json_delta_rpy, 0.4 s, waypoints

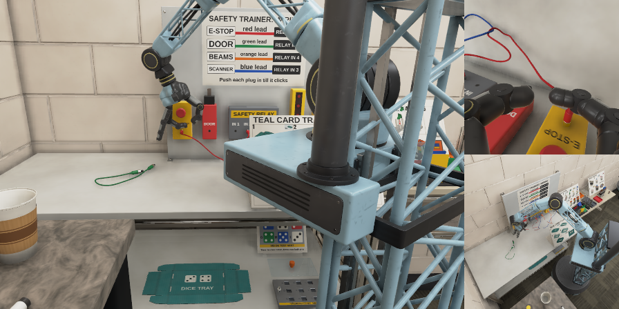R 780 -21 186, -13 -39 -91, 44 80 -41, 17, tips 0 -21 158, 30 125 157, 0 19 160, -30 125 157. Camera -358 591 474, 77 -56 -30, -58 -81 1

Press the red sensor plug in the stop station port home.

{"arm": {"position": {"x": 50.5, "y": 15.6, "z": -32.0}, "rotation": {"roll": -10.4, "pitch": 5.4, "yaw": -0.3}, "thumb": {"thumb_x": 0.0, "thumb_y": -0.5, "thumb_z": -0.2}, "index": {"index_x": 0.0, "index_y": -0.2, "index_z": 0.6}, "middle": {"middle_x": 0.0, "middle_y": -0.1, "middle_z": 0.1}, "ring": {"ring_x": 0.0, "ring_y": 0.0, "ring_z": 0.1}}}
